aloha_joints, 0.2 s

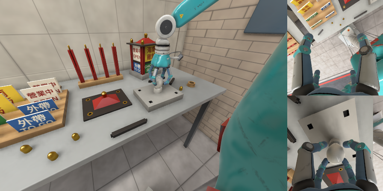R joints 78 85 -103 112 -92 55 121, 389 -417 95, 1 0 -100, -19 98 0, 54, tips 0 -34 123, 34 0 123, 0 34 123, -34 0 123. L joints 119 48 -64 82 -59 115 -19, 399 127 539, 1 0 -100, 0 -100 0, 126, tips 0 73 123, 73 0 123, 0 -73 123, -73 0 123. Torso joints 417. Base. Head -45 35. Camera 139 -62 306, 58 -58 -57, -71 -71 0
[2.085, 0.837, -1.110, 1.431, -1.024, 2.002, -0.336, 1.00, 0.000, 0.073, 0.123, 0.073, 0.000, 0.123, 0.000, -0.073, 0.123, -0.073, 0.000, 0.123, 1.362, 1.483, -1.803, 1.952, -1.607, 0.965, 2.115, 0.43, 0.000, -0.034, 0.123, 0.034, 0.000, 0.123, 0.000, 0.034, 0.123, -0.034, 0.000, 0.123, 0.417, 0.000, 0.000, 0.000, -0.785, 0.612]

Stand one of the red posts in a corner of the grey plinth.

[2.086, 0.837, -1.110, 1.431, -1.024, 2.002, -0.336, 1.00, 0.000, 0.073, 0.123, 0.073, 0.000, 0.123, 0.000, -0.073, 0.123, -0.073, 0.000, 0.123, 1.370, 1.489, -1.798, 1.959, -1.600, 0.976, 2.114, 0.43, 0.000, -0.034, 0.123, 0.034, 0.000, 0.123, 0.000, 0.034, 0.123, -0.034, 0.000, 0.123, 0.417, 0.000, 0.000, 0.000, -0.784, 0.611]
